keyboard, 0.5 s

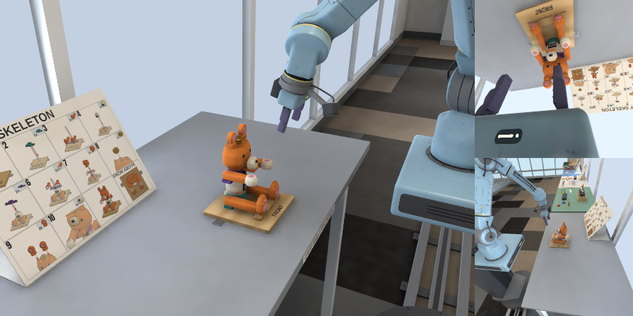R 98 355 879, -21 97 11, -48 -1 -88, 72. Camera 599, 0 44 90, 100 0 0

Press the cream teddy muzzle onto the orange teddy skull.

esc
